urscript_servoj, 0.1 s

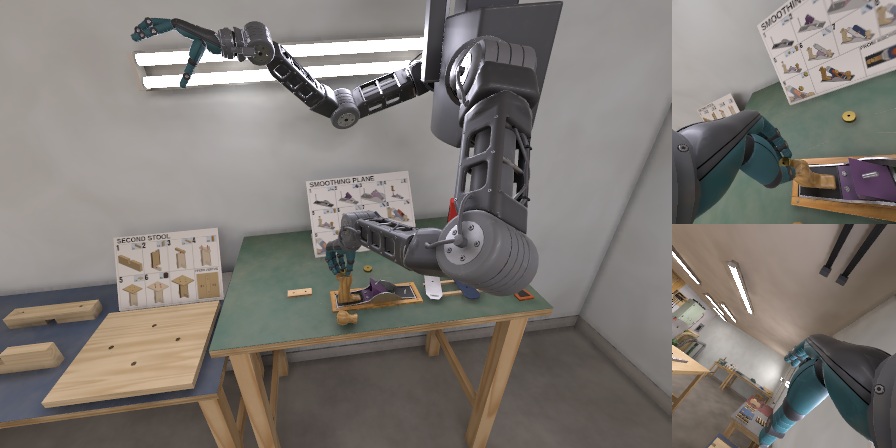R joints 67 -2 -43 78 1 -45 37, 720 127 699, 75 34 -57, 52 24 82, 96, tips 15 -12 123, 21 106 124, 4 106 125, -13 107 122. L joints 12 54 -61 119 27 -41 15, 331 127 126, -2 1 -100, -64 76 2, 13, tips 16 -33 124, 22 -60 125, 4 -62 125, -12 -56 122. Torso joints 646. Base. Camera 254 862 680, 11 -87 -47, -99 -10 -5
servoj([1.1680, -0.0403, -0.7530, 1.3685, 0.0185, -0.7865, 0.6531]) # right
rq_move(0) # right
set_thumb([0.015, -0.012, 0.123]) # right
set_index([0.021, 0.106, 0.124]) # right
set_middle([0.004, 0.106, 0.125]) # right
set_ring([-0.013, 0.107, 0.122]) # right
servoj([0.2018, 0.9421, -1.0629, 2.0694, 0.4764, -0.7082, 0.2558]) # left
rq_move(220) # left
set_thumb([0.016, -0.033, 0.124]) # left
set_index([0.022, -0.060, 0.125]) # left
set_middle([0.004, -0.062, 0.125]) # left
set_ring([-0.012, -0.056, 0.122]) # left
set_torso([0.646])
set_base([0.000, 0.000, 0.0000])

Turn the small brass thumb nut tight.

servoj([1.1692, -0.0403, -0.7529, 1.3670, 0.0213, -0.7855, 0.6520]) # right
servoj([0.4573, 0.9846, -1.2624, 1.9844, 0.9808, -0.6191, -0.3230]) # left
rq_move(254) # left
set_thumb([0.015, -0.044, 0.121]) # left
set_index([0.021, -0.054, 0.123]) # left
set_middle([0.004, -0.059, 0.124]) # left
set_base([0.000, 0.000, 0.0001])
